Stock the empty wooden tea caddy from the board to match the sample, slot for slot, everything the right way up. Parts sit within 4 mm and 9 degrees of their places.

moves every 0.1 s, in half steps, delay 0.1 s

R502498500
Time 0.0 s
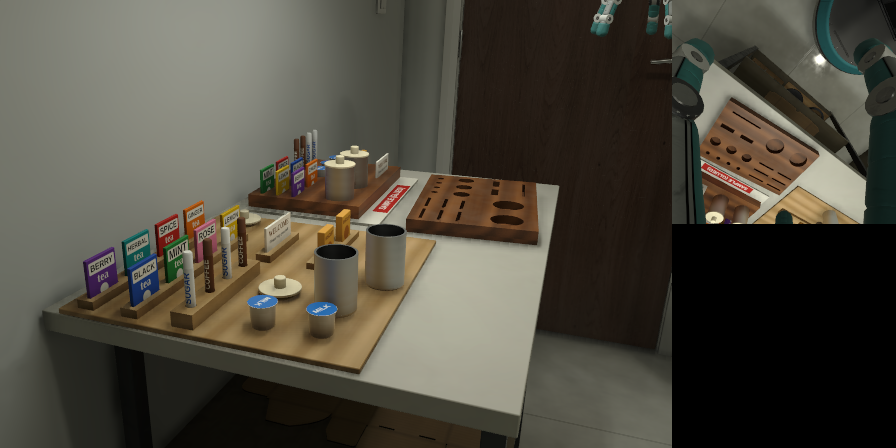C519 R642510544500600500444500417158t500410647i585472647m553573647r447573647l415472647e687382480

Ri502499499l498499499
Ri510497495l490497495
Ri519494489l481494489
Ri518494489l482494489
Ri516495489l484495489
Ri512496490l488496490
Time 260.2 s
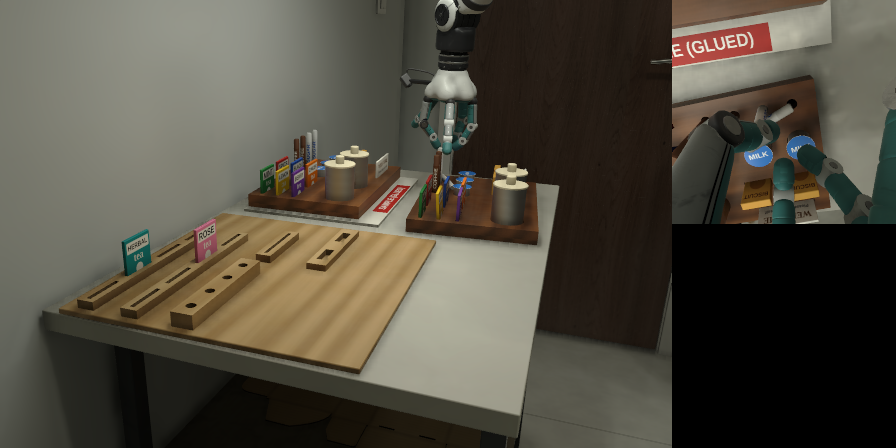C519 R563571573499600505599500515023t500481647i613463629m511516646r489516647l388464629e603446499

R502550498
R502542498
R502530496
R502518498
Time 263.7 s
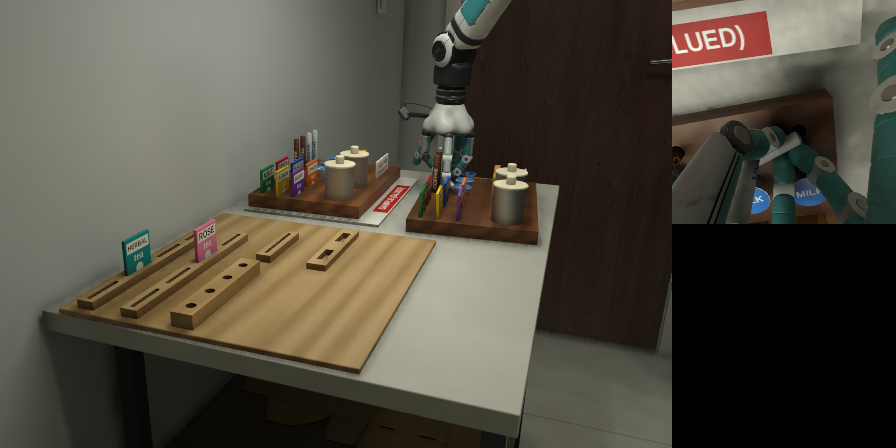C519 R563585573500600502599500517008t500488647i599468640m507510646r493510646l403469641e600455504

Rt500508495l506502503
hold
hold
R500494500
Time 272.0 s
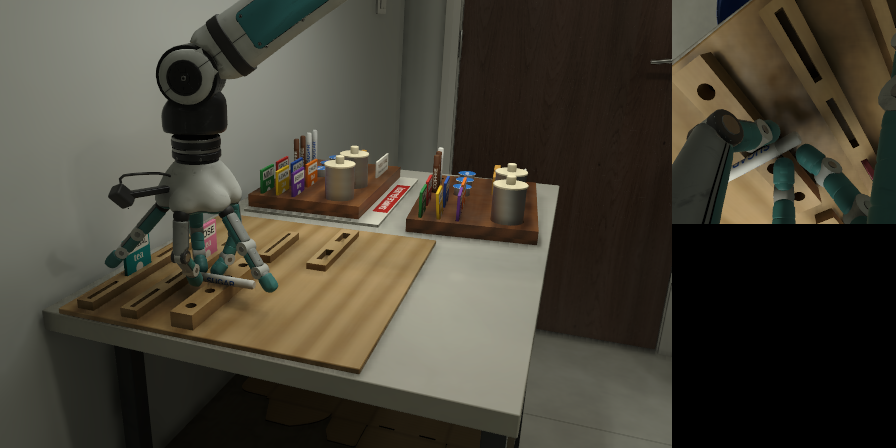C519 R463585441499600500528500596021t500481646i611464631m511515646r489515646l390464632e553472438

Rl497499497
hold
hold
R504496502
R504490502
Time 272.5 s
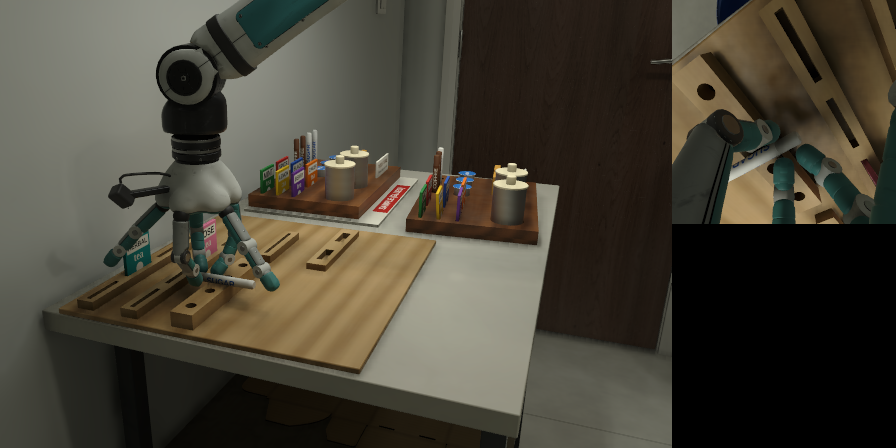C519 R463585441499600500528500596021t500481646i612464629m511515646r489515646l389464631e553472438

R502482502
R502472500
R502464500
R504456502
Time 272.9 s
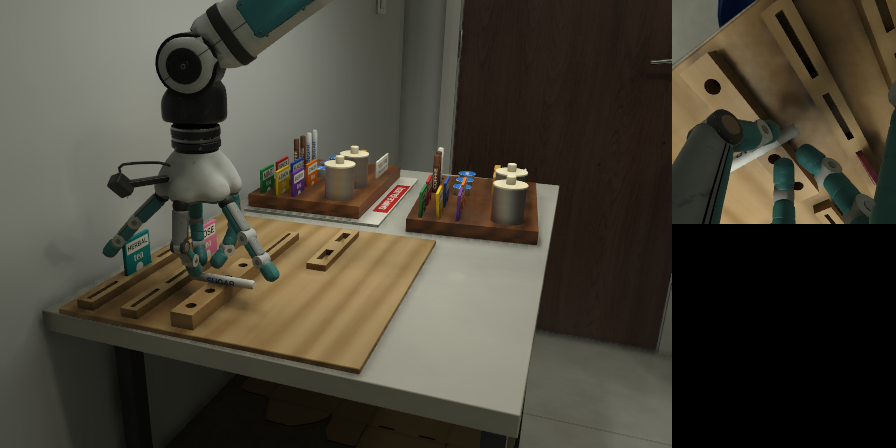C519 R463579441499600500528500596021t500481646i612464629m511515646r489515646l389464631e554468438

R504456502
R502468502
hold
hold
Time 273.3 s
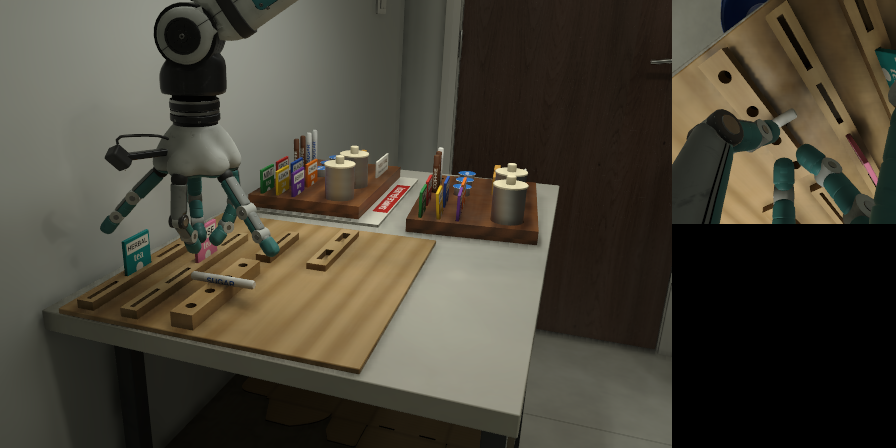C519 R463573441499600500528500596021t500481646i612463629m511515646r489515646l389464631e555465438

hold
R504476500t500498500m501502500r499502500
R506452500500496500500
R514430497500480500500
R523424492500464500500
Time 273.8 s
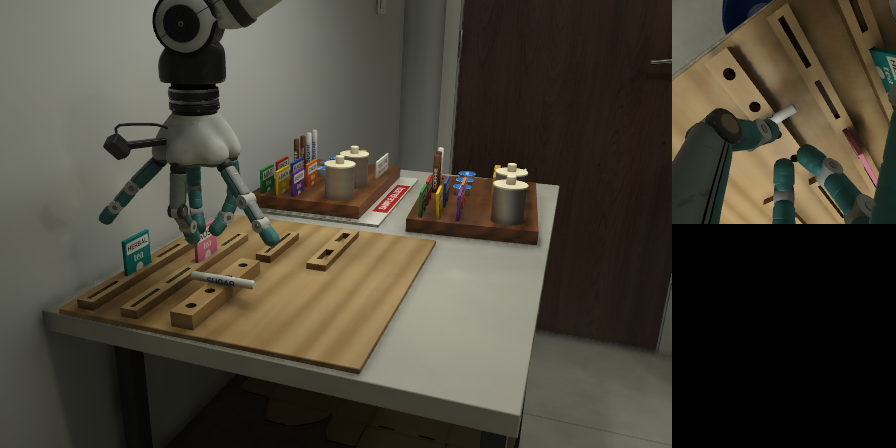C519 R464567440499600500525500597024t500479646i612464629m512516646r488516646l389464631e558459437

R531438490500444500500
R535462489500428498500
R533480489500422498500
R531490490500422498500
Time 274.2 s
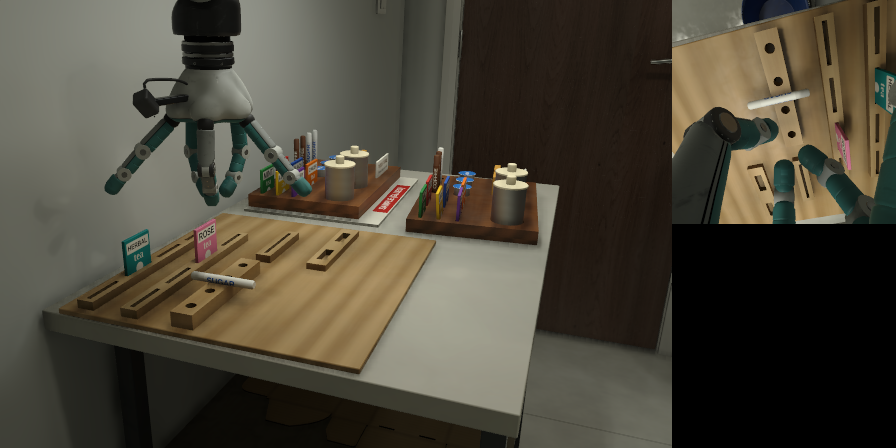C519 R470555438499600500480500598025t500479646i612464629m512517646r488517646l389464631e563448436

R529496490500422500500
R529496490500420500500
R533498489500420498500
R535498489500424500500
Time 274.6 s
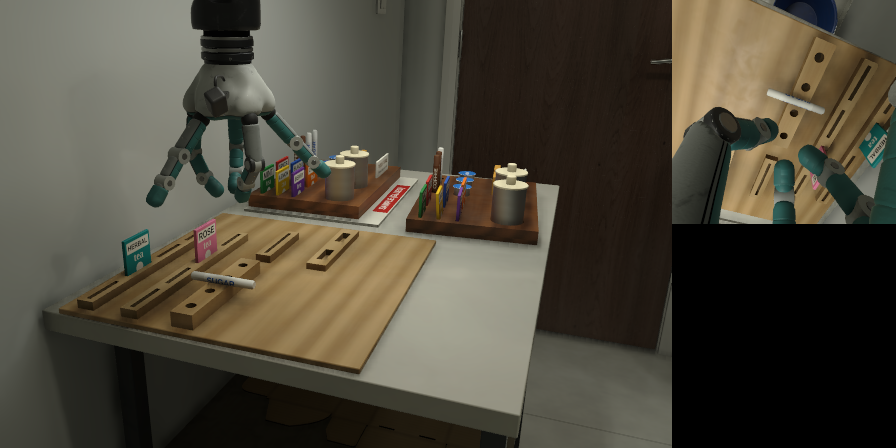C519 R476555436500600500427500569025t500479646i612464629m512517646r488517646l389464631e567443435

R533502491500440500500
R525506492500458502500
R516512497495478510500
R508512499490494521500
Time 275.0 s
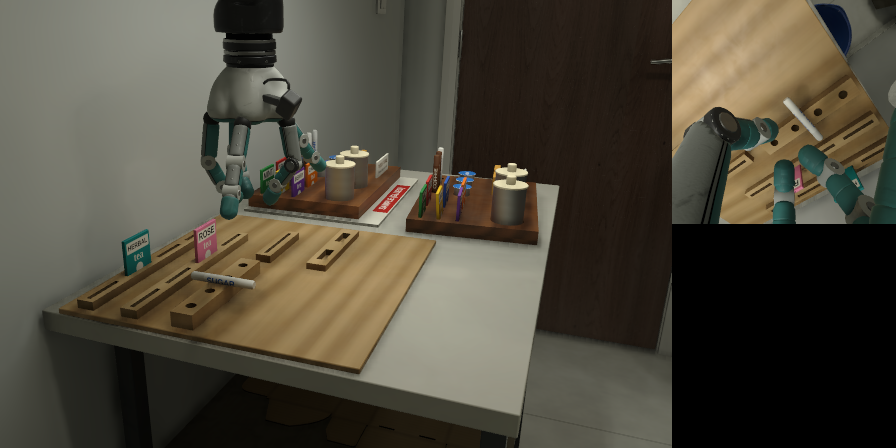C519 R482556433498600500406498534025t500479646i612464629m512517646r488517646l389464631e570439435

R506512504490502525500
R506512504492504527500
R504514502494504527500
R504514500496504526500
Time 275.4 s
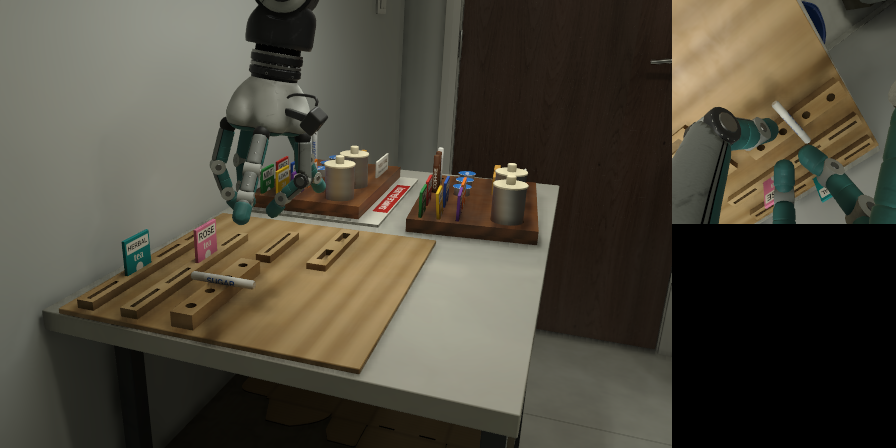C519 R482560433479598493408483536025t500479646i612464629m512517646r488517646l389464631e575434436

R504514502500504526500
R506514502502506526500
R506514500504504526500
R504514500506504524500
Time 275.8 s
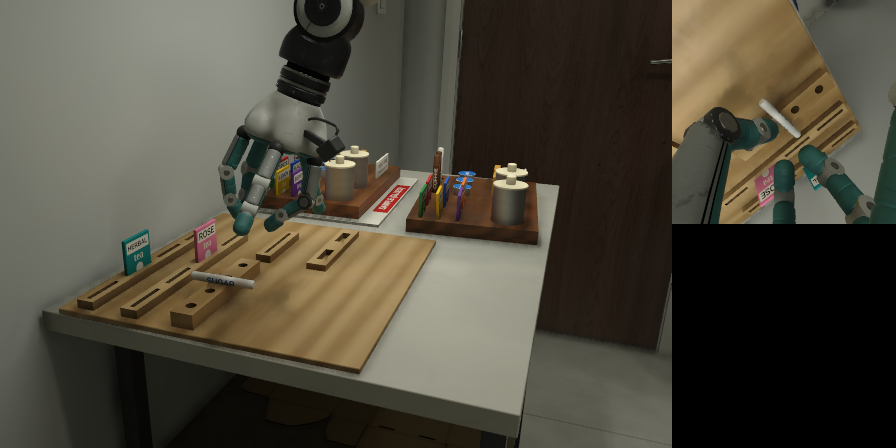C519 R482563433460592494415466539025t500479646i612464629m512517646r488517646l389464631e577431436

R504514500508504523500
R504516500510504523500
R504516500512504523500
R504514502516504523500
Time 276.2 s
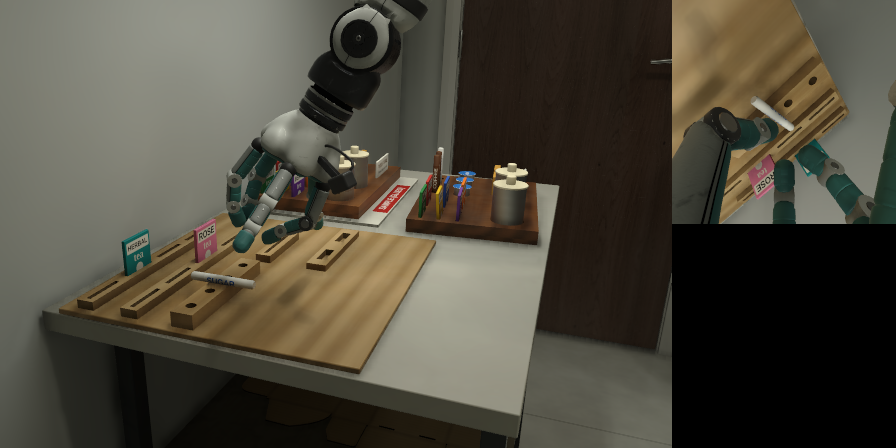C519 R482567433445583501423449538026t500479646i612464629m512517646r488517646l389464631e576432433

R506514502518504521500
R506516500520504521500t500500501
R504516500522504520500
R502514500522502520500
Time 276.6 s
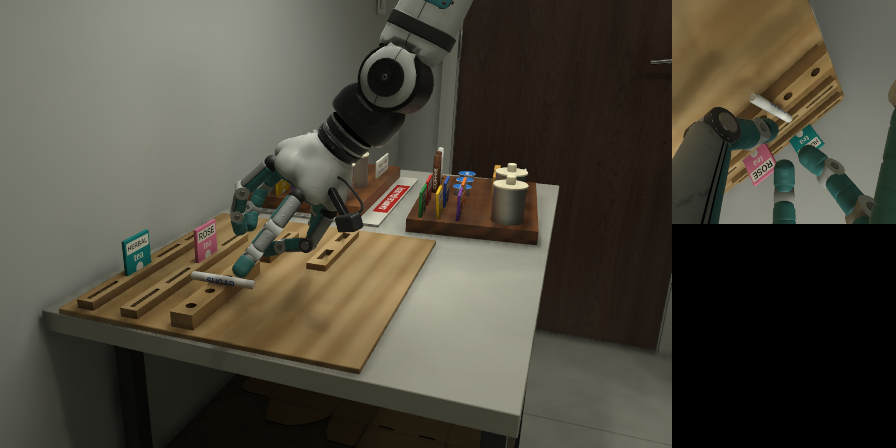C519 R482570433433573514434432532026t500479646i612464629m512517646r488517646l389464631e573436428

R502514500524502520500
R504514498523504518500
R504508500515504511500
hold
